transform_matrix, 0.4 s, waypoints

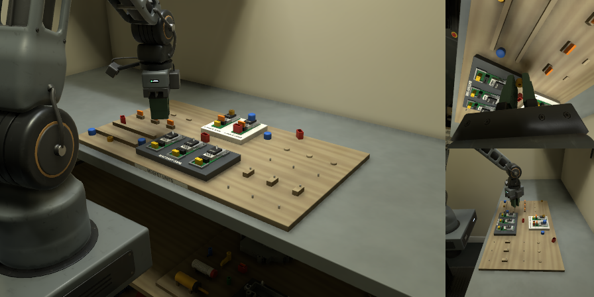R 445 117 78, 0 0 -100, 79 61 0, 13. Base. Camera -215 -549 426, 72 54 -43, 59 -81 -2
matrix: -0.611 0.792 0.002 0.445 0.792 0.611 0.005 0.117 0.003 0.004 -1.000 0.078; gripper: 0.013
base: 0.000 0.000 0.000

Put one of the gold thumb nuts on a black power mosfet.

matrix: -0.947 0.321 0.000 0.427 0.321 0.947 -0.006 0.019 -0.002 -0.005 -1.000 0.077; gripper: 0.000
